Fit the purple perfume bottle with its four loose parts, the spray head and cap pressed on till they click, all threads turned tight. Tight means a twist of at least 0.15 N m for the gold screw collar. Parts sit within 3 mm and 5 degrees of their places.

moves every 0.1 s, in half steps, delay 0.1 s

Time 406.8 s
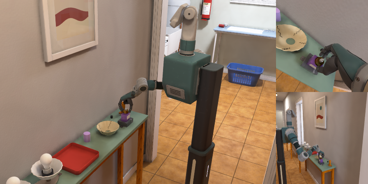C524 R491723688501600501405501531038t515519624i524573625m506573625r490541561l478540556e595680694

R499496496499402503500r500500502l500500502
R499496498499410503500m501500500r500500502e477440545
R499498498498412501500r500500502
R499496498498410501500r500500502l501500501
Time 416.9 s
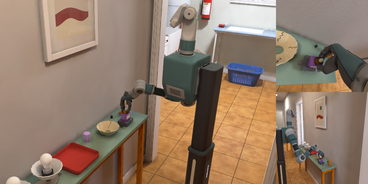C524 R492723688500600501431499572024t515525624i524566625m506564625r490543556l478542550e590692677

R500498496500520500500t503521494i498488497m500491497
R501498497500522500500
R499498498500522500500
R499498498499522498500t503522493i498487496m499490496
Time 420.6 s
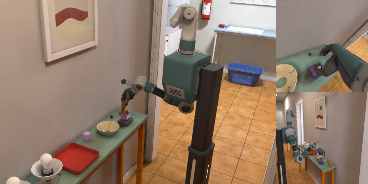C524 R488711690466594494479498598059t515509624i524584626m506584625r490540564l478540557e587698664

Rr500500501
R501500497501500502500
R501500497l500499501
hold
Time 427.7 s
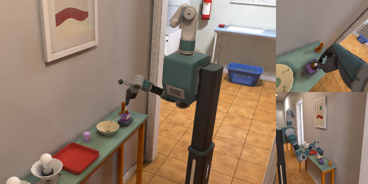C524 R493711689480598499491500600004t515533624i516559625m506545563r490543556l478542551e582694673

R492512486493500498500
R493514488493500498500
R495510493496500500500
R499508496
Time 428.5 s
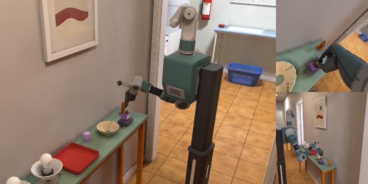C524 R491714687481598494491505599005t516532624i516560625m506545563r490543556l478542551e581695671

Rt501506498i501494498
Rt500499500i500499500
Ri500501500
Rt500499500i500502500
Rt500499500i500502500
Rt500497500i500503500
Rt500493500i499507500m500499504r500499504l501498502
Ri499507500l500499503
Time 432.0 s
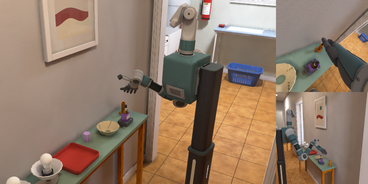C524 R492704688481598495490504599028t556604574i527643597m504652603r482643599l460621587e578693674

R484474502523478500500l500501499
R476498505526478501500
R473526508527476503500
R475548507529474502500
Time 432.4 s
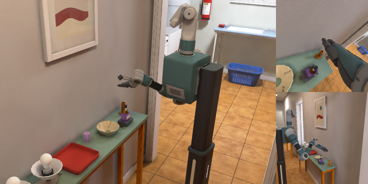C524 R489699689480598508475487596029t555604574i527643597m504654602r482645597l460623585e578690678

R479558506529474502500e532494516
R480568503527476503500e528494513
R482574503527476503500
R484576502524476502500
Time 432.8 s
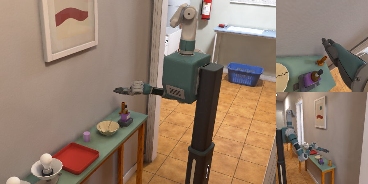C524 R483713692476594526456466583029t556604574i527643597m504654602r482645597l460623585e586689682

R487578501522480502500
R494568500518486502500
R499552498511492500500e506502498
R499534496504496500500
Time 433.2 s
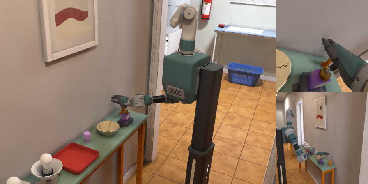C524 R481727693472589535446455571029t556604574i527643597m504654602r482645597l460623585e588690680

R499522498
R501516497
R501514497
R501516497
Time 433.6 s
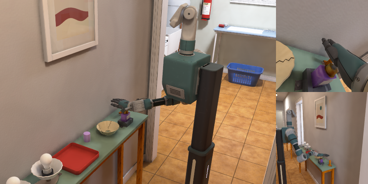C524 R480733693471588537445453569029t556604574i527643597m504654602r482645597l460623585e588690680

R503520497
R503522497
R503526497
R503526497
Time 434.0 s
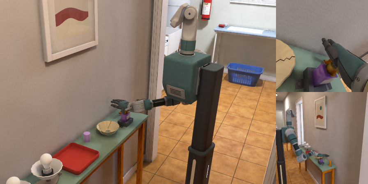C524 R480734693471589536445454569029t556604574i527643597m504654602r482645597l460623585e588691679

hold
hold
hold
R502528499
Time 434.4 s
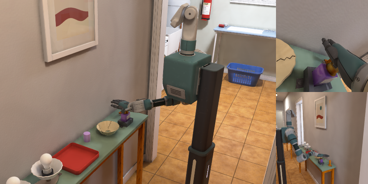C524 R481734693472589536444455569029t556604574i527643597m504654602r482645597l460623585e588691679

R502532499
R501528497
R503532497
R503534497
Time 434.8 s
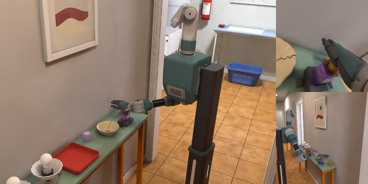C524 R481735693472589536444454569029t556604574i527643597m504654602r482645597l460623585e588691679

R503538497
hold
hold
hold
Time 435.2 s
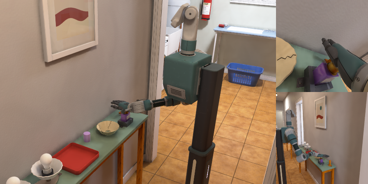C524 R481735693472589535444455569029t556604574i527643597m504654602r482645597l460623585e587691679

R502528499503502503500
R502518499501500504500
R499510498501500504500
R499500498501502502500
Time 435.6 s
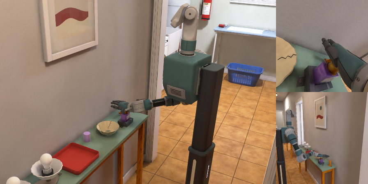C524 R481735693473590534443456570029t556604574i527643597m504654602r482645597l460623585e588691679

R499480498497500503500e504492511
R499460498490498508500e510486520
R497444497480498510500e514484525
R493440494472496511500e514484525
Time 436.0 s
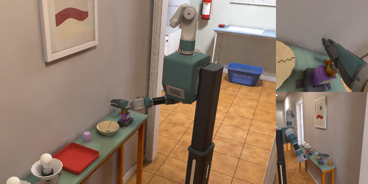C524 R480731693471591530443458571029t556604574i527643597m504654602r482645597l460623585e589689682

R490442491468496512500e510482526
R487448488466496513500
R487456488468496512500
R489464487474494510500
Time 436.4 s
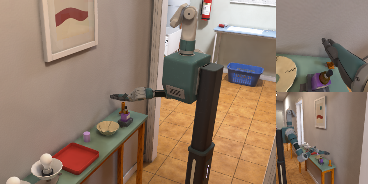C524 R478720691463592508444471578029t556604574i527643597m504654602r482645597l460623585e591686687

R495480491483496506500
R499492496
hold
hold
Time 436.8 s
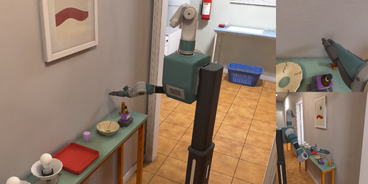C524 R476715689458591495444479580029t556604574i527643597m504654602r482645597l460623585e592684689

hold
hold
R501502497
R501504497
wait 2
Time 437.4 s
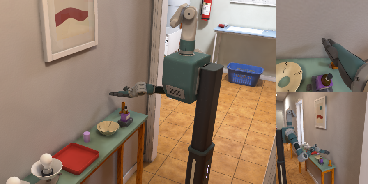C524 R476715689458591495444478580029t556604574i527643597m504654602r482645597l460623585e592685689

R499500498
hold
Rt503498501i500499502m500499501
Rt519481512i499491511m501493507r500491508l500498502
Rt521453530i498482517m501479516r502452523l501483513
Rt499425544i498473521m502468520r506410504l510441516
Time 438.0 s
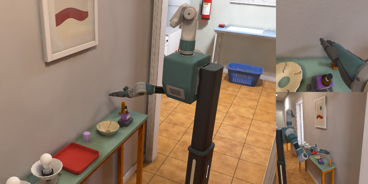C524 R476715689458591495444478580035t568594581i526638603m505649607r483638604l460621587e592685688

Rt456411539i498474516m501463515r507412464l518422485
Rt442429520i499482509r504449447l514441462
Rt460459503m500487502l512478464
Rt484482497l505498485
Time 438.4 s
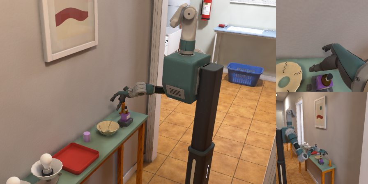C524 R476715689458591495444478580095t528498626i524608623m506609625r490541573l477540570e592685688

Rt491494498l502500494
R496492489t493507500i500492501m500494500l501500496
R486480475497500499500t495512501i500489501m500488500
R471476453493500498500t499511500i500487500m500488500
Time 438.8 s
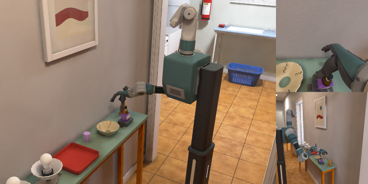C524 R476714688458591495444479580093t516493624i524600625m506603625r490540567l479539561e591685688

R454484430491500499500t500511500i500489500m500488500e443516473
R444496414489502500500t500506500i500495500m501489500e432520462
R442504409489502500500t500506500i500495500m501495500e428520452
R442510409489500500500t500502500i500499500m501500500e433518446
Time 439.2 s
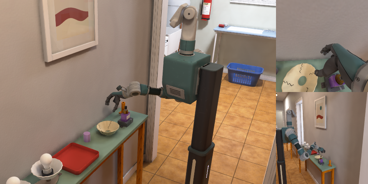C524 R465712673459590488444485582068t515505624i524588625m506588625r490540567l479539560e580688683

R443512411489500500500t500506500i500497500m500499500r500500499l500500499e436514443
R443518411489500500500t500502500i500499500m500498500e437510441
R443522411489500500500t500504500i500498500e438506438
R443528412489500500500t500499500i500499500e442504437
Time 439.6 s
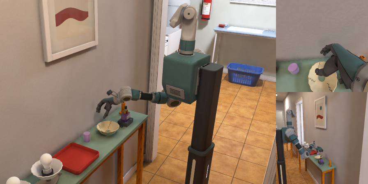C524 R453716653459589481444492583061t515509624i524586625m507586625r490540566l478539559e566691670

R444532414489502500500e444500438
R451534427489500500500e450494453
R462532446492500501500e459486477
R477526468e471484496
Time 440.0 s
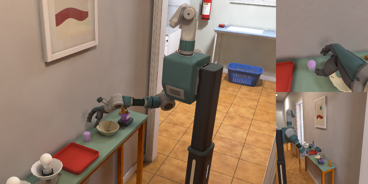C524 R440724636459587474445499583061t515509624i524585625m507586625r490540566l478539559e552690657

R490516485498500501500e483488506
R498508494498500501500e490492508
hold
hold
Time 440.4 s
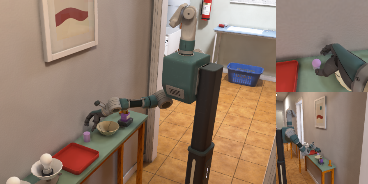C524 R439726634459587473445500583061t515509624i524585625m507586625r490540566l478539559e549688658

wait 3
R502498499
hold
R502498499
hold
hold
R496512495t500503500i500497500m500497500e489494506
R491528493t500505500i500495500m500495500e483486511
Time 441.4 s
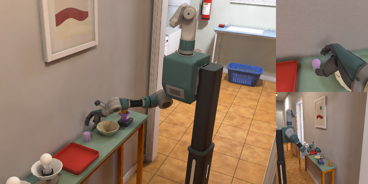C524 R439726634459587472445500583061t515509624i524585625m507586625r490540566l478539559e550688658

R488538492t500501500i500499500m500499500e478484509
R490540491t500505500i500498500m500498500e476484505
R492536490t500501500m500498500e476484505
R493530492t500504500i500498500e478482504
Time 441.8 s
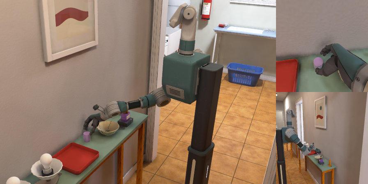C524 R437733633459587473445500583055t515512624i524582625m507583625r490540566l478539559e546686660

R495520493t500499500e482486503
R496510495t500499500e486490503
R501504497499500498500e493494503
hold
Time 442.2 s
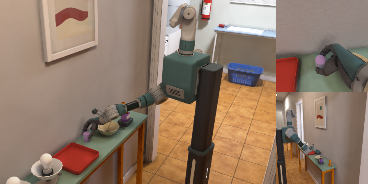C524 R435738632458587473445500583051t515514624i524580625m507581625r490540566l478539559e542683661

hold
hold
Rt500505500i500495500m500495500
Re492492507
Rt500505500i500495500m500495500
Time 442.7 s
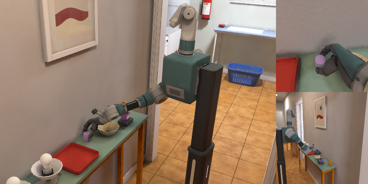C524 R435738632459587472445501583047t515515624i524577625m507578625r490540566l478539559e542682661

Rt500504500i500495500m500495500e489488511
Rt500504500i500495500m500495500
Rt500504500i500495500m500495500e491488510
R501500497t500499500i500499500m500495500
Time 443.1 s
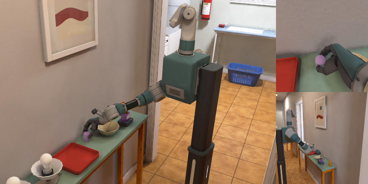C524 R435738632459587472445501583037t515519624i524572626m507572625r490540566l478539559e540680663

Rt500505499i500497499m500498499e490488508
Rt501515497i499493498m499495498r500500498l501501498
R502496499t502525493i499489497m499491496r500500497
R506482504t502526493i499488497m499489496l501500497
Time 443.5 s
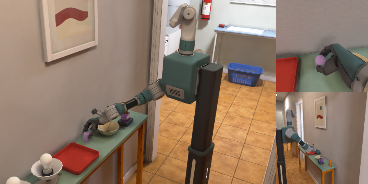C524 R435738632459587472445501583034t515521624i524570625m506570625r490540564l479540558e539678665

R512462515t502526493i498487497m500488496r500500497l501500498
R526448539500502500500r500500497l500500498e521488554
R540444560t502525493l500500498e534484573
R550446575500504500500r500501497l500500498e547484578
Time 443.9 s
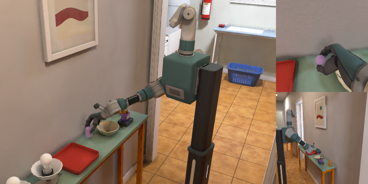C524 R439730637459587473446501584033t515522624i523570625m506570625r490540561l479540555e541677671

R553450578
R556454579500502500500r500501497l500501498
R556456579500504500500
R556458579500504500500
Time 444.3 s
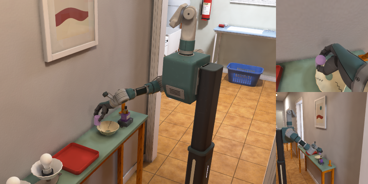C524 R450719655458587474448501585033t515522624i523570625m506570625r490541558l478540553e553674687

R556460579500504500500r500501499l500501498
R558462579e570470555
R560464578500504500500e572464554
R561464577r500501499e574460549
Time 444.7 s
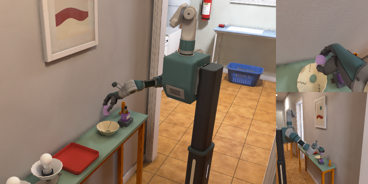C524 R463711672457587475450501587033t515522624i523570625m506570625r490542557l478541551e568669700

R563464575500504500500e576460544
R564464572e579458539
R565468565500504500500e580458532
R559476548e568464521
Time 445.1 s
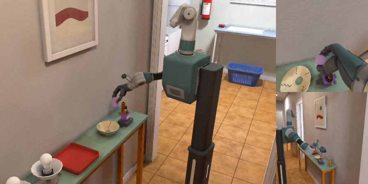C524 R477703689456587476452500588033t515522624i523570625m506570625r490543556l478541551e584661709

R547486527
R529494508
R514498497
R504500494
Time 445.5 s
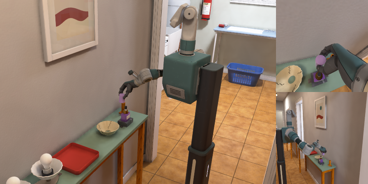C524 R486700694456587476453501588033t515522624i523570625m506570625r490543556l478541551e596655712

hold
R501500497
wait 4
R499500496
hold
hold
hold
